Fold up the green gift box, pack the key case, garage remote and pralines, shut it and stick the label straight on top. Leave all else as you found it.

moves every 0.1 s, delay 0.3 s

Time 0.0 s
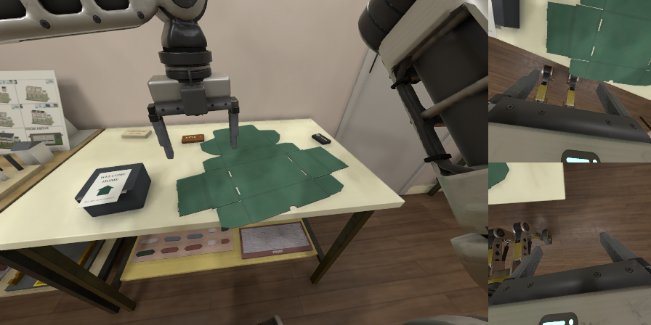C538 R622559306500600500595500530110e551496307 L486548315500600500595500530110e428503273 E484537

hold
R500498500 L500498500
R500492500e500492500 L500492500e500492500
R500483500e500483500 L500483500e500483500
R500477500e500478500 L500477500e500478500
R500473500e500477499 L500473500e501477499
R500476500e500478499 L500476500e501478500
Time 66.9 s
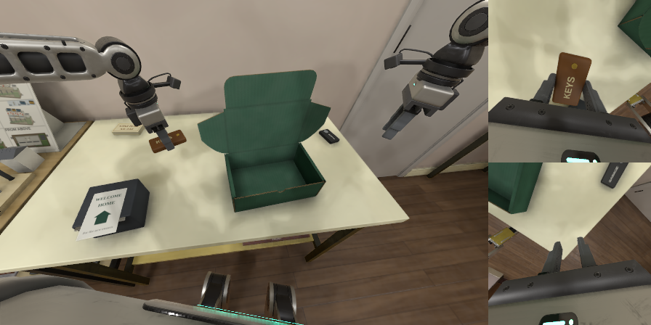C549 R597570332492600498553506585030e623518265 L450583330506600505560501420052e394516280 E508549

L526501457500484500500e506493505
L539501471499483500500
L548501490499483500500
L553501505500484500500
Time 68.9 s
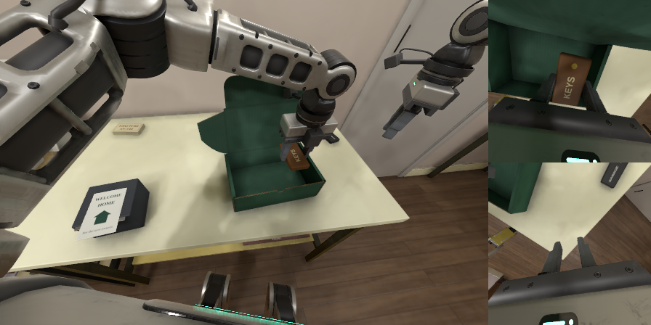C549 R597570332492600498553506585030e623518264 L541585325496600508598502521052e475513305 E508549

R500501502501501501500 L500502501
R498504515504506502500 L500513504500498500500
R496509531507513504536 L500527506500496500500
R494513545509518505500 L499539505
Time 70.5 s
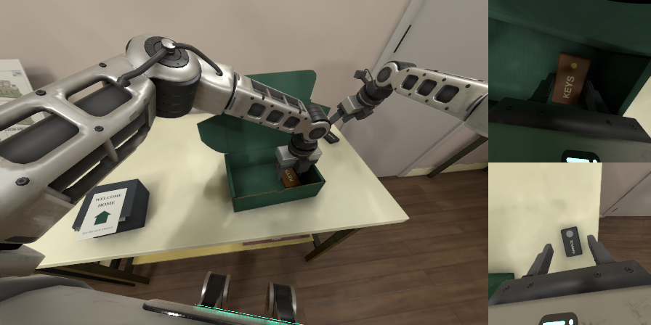C549 R591597379484591539593501536066e603536286 L541608327497600508597501524057e478526306 E508549

L485456495499502500500
L470465491499508500500
L458479487499513500500
L451489485499516499500
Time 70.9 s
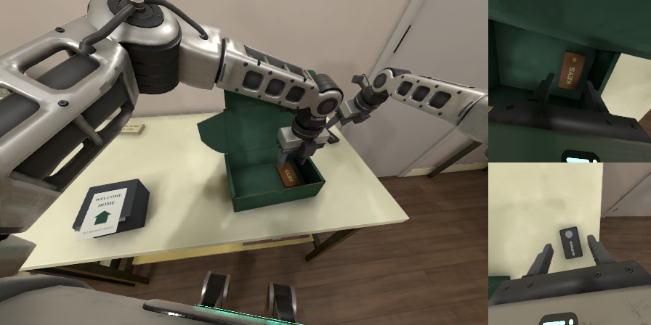C549 R591598379484591539593500536066e603537286 L536588326497600508598501522057e472514306 E508549

L449495484499517499500e445488499
L448497484499517499500e445491495
L448497483498516499500e445494491
L449497483498516499500
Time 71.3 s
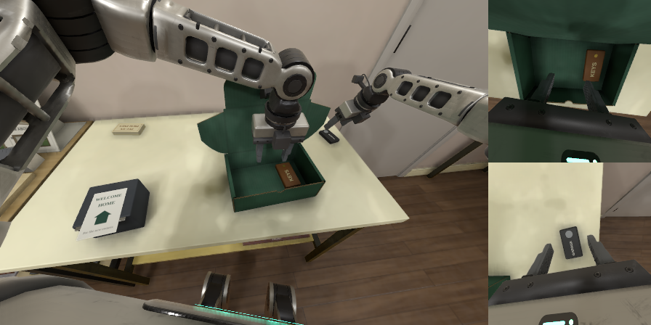C549 R591598379484591539593500536066e603537286 L518584320500600508600499502057e450507307 E508549

L449497484498516499500
L448498484499517500500
L448498484499517500500
L451497484498515499500
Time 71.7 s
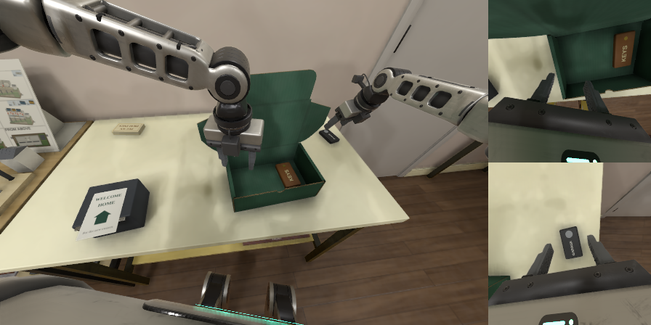C549 R591598379484591539593500536066e603537286 L494582311505600505597497475057e426506301 E508549

L455497485498514499500e452510467
L464498488499512500500
L474499491499509500500
L486500496
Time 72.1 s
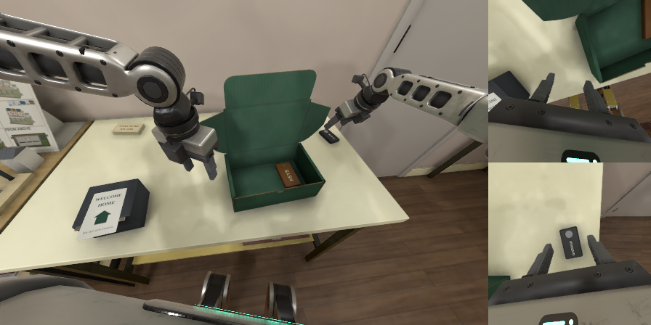C549 R591598379484591539593500536066e603537286 L474580305507600503589495454057e403510288 E508549

L495500499
L499500500500500501500
hold
R500501499500500500497
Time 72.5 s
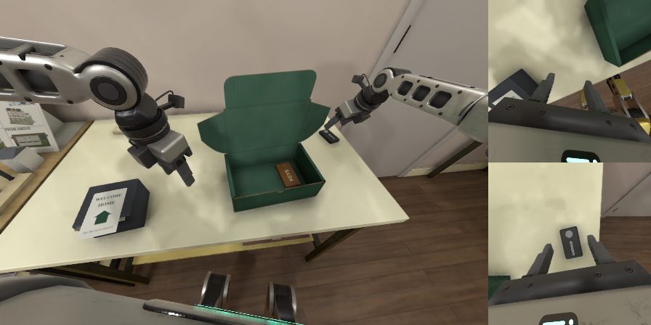C549 R591598379484591539593500536066e603537286 L469580303507600502586495449057e396513282 E508549

R500509499500499500500
R501518499
R500523500500499500500
R500523500
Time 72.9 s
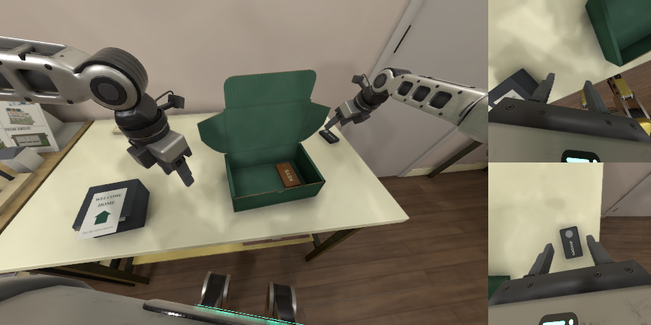C549 R591599379484591539593500537063e603538286 L468580303507600502586495449057e396513282 E508549

R499520500500499500500
R500515500
R500508500
hold
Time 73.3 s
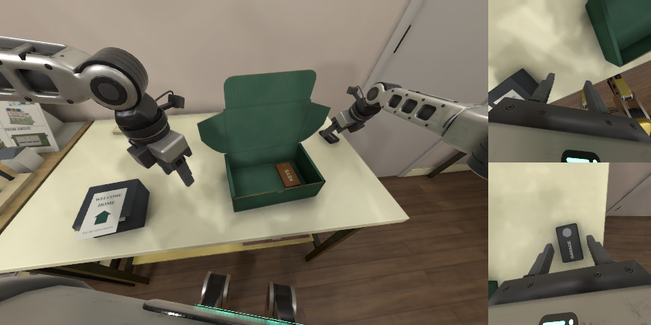C549 R591609378484591539592501538063e601543287 L468580303507600502586495449057e396513282 E508549

hold
R500500500500500500474
Re500496500
hold
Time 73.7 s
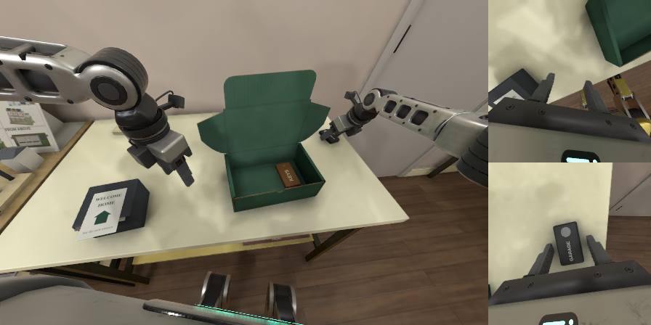C549 R591611378484591539592500538063e600544287 L469580303507600502586495449057e396513282 E508549

hold
hold
R500500500500500500493
R500500500500500500504
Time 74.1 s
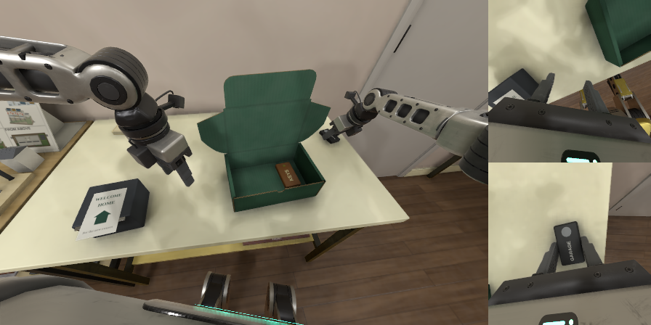C549 R591611378484591539592500538043e600543287 L469580303507600502586495449057e396513282 E508549

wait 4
R500487501
R500472501
R500457500
R499452497
R497451488e520470486 Le500499500
R493457475500501500500e528471478
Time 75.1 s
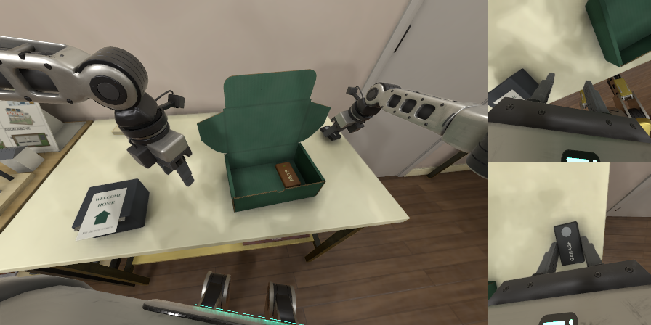C549 R591603378484591539592500538043e603538286 L469580303507600502586495449057e396513282 E508549

R490473461500502500500e534476468
R486490451500502500500e534485464
R484499446499502501500e531491462
R483501445499502501500e526495464
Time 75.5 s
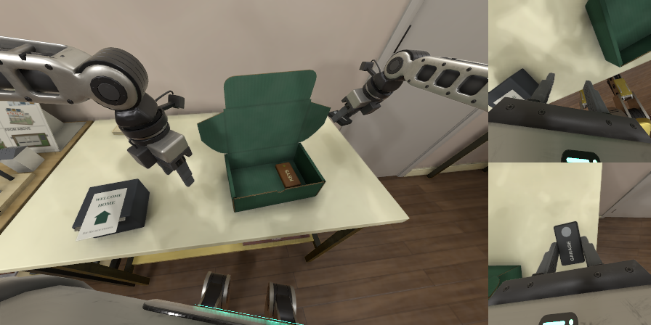C549 R589583371484590540593500537043e614526277 L469580303507600502586495449057e396513282 E508549

R481502447499502500500e521496467
R478503449499503500500e514497475
R468502457499503500500
R457502467500502500500
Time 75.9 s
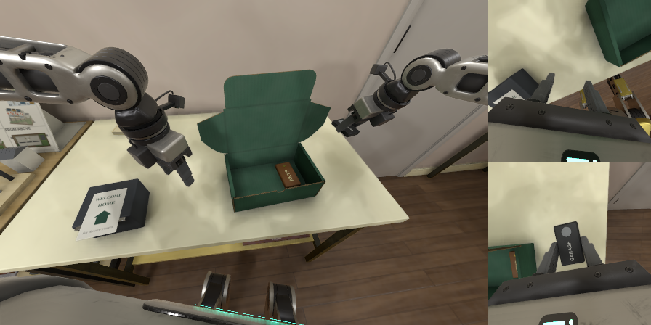C549 R583582348486590540594500534043e626523262 L469580303507600502586495449057e396513282 E508549

R449502479500502500500
R446501486499503501500e481491529
R445500490499503501500
R445500491500502500500
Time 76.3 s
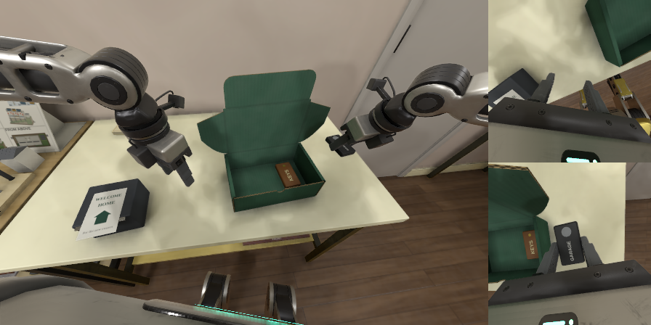C549 R568583331488590541595499530043e626522262 L468580303507600502586495449057e396513282 E508549

R445501490500502500500
R447501491500503500500e463493534
R453500492
R464500494500502501500
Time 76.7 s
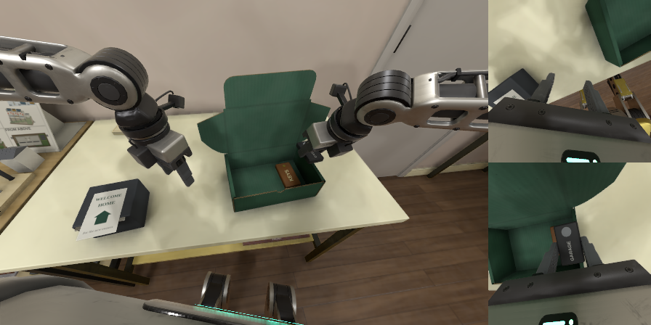C549 R541583326489591541597500526043e613519277 L469580303507600502586495449057e396513282 E508549

R480500496500501501500
hold
hold
R500500500
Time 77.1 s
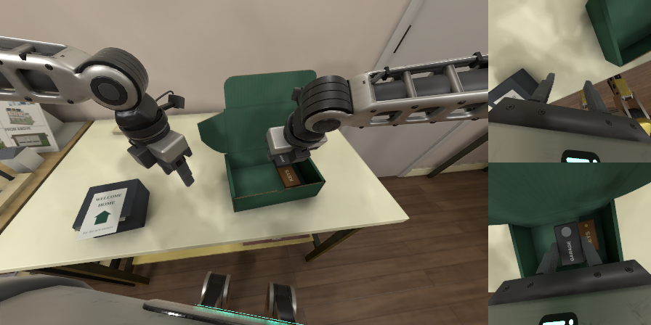C549 R526583323490591541597500523043e600517286 L469580303507600502586495449057e396513282 E508549

R499502500 L499500502500498500500
R498514500500501500500 L491500510501488501500
R498527500 L483500518502478502500
R498539500e494520507 L479500522503473502500
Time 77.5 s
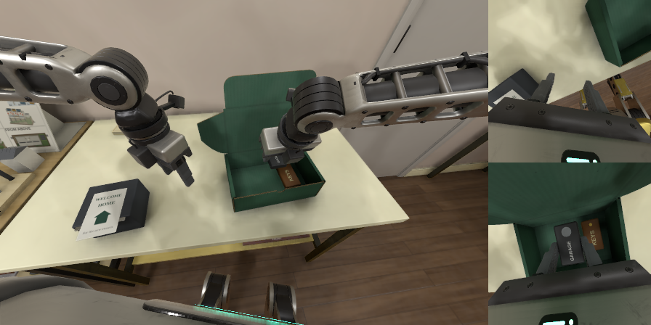C549 R526583323490591541597500523043e600517286 L468580303507600502586495449057e396513282 E508549

R499545500e493523507 L478500522503471503500
R500542500 L478499522503471503500
R500534500 L478499522503472503523e497498496
R501523500 L478500522503472503500e497499497
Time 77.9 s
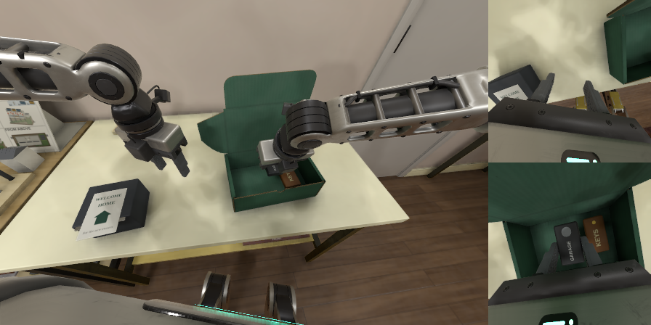C549 R525599323490591541597500522043e597525289 L460580311502600507599499485057e394514279 E508549

R500513499500500500510 L478500522503472503500e499499499
R500505500500501500506 L478500522503472503500e500499500
R500499500 L478499522503472503500e501498501
R500489500500500500500 L478500521503472503500e501500502
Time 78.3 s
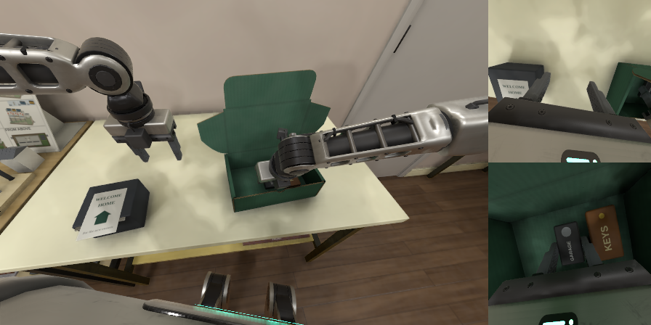C549 R525609323490591541597500522043e596532290 L451580320495599510598503522080e393514278 E508549

R500478500 L478500521503472503500e502499503
R500469500 L478500521503472503500e503498504
R501464500 L478499521503472503500e504502506
R506458501 L478499520503472503500e503505506
